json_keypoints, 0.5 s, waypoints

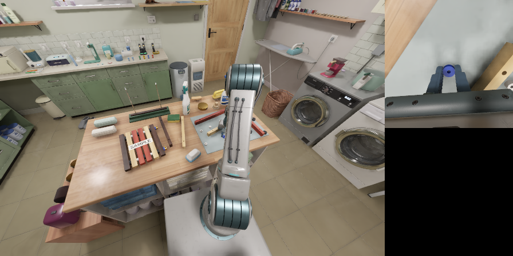R 486 -222 22, 1 0 -100, 63 78 1, 21. Base. Head -14 48. Camera 0 131 725, 65 -16 -74, -24 -97 0
{"arm": {"points": [485.1, -222.5, 142.0, 472.8, -238.2, 21.9, 498.9, -206.2, 22.2]}, "base": [0.0, 0.0, 0.000], "head": [-0.245, 0.838]}

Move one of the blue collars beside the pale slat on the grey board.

{"arm": {"points": [485.3, -222.3, 141.9, 467.2, -244.9, 21.7, 504.6, -198.9, 22.1]}}
